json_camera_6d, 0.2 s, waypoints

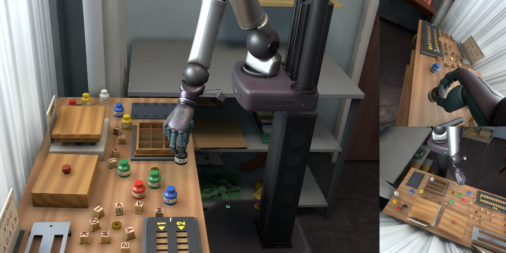R -25 70 1459, -4 87 49, -44 43 -79, 18, tips 15 30 124, 23 63 125, 6 63 125, -10 41 57, -22 41 52. Base. Camera 1693, 5 -87 -50
{"arm": {"position": [-0.025, 0.070, 1.459], "rotation": [0.895, 0.253, -0.368, -0.445, 0.427, -0.787], "gripper": 0.018, "thumb": [0.015, 0.030, 0.124], "index": [0.023, 0.063, 0.125], "middle": [0.006, 0.063, 0.125], "ring": [-0.010, 0.041, 0.057], "little": [-0.022, 0.041, 0.052]}, "base": [0.000, 0.000, 0.000]}

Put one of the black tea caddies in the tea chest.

{"arm": {"position": [-0.035, 0.040, 1.503], "rotation": [0.765, 0.354, -0.538, -0.642, 0.354, -0.680], "gripper": 0.003, "thumb": [0.017, 0.046, 0.119], "index": [0.022, 0.054, 0.122], "middle": [0.006, 0.055, 0.122], "ring": [-0.010, 0.041, 0.057], "little": [-0.021, 0.042, 0.051]}, "base": [0.000, 0.000, 0.000]}
